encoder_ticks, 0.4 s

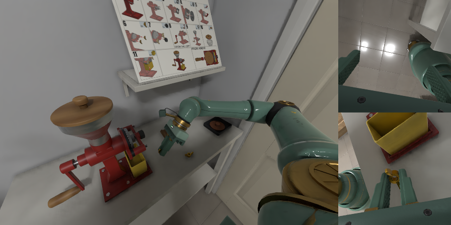R joints 78 70 -74 120 -88 70 -49, 422 -189 74, 0 66 -75, 94 -25 -23, 16. L joints 28 130 -25 121 147 -83 34, 330 465 182, 0 0 -100, 0 -100 0, 110. Torso joints 264. Base. Head -34 34. Camera 170 -50 456, 68 -47 -56, -57 -83 0
2935,2846,1211,3416,1046,2846,1490,16,2370,3531,1767,3424,3722,1102,2432,110,264,0,0,2048,1657,2439

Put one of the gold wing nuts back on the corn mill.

2836,2879,1276,3395,1280,2745,1262,0,2370,3531,1768,3424,3722,1102,2432,110,264,0,0,2048,1657,2439
